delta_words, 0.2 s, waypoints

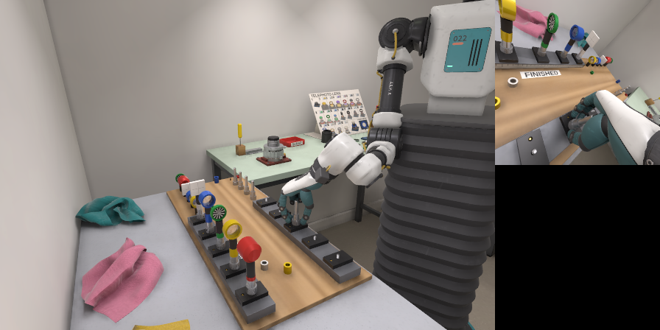R 115 396 672, 1 100 0, -88 0 48, 23, tips 15 26 124, 24 64 126, 6 65 125, -10 43 56, -22 42 50. Base. Camera 459, -1 34 94, 100 4 0

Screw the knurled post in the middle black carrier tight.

R right 1 away 1 ccw 28 open 3t500499500i500503500m500501500r500498504l500499503 B500500500
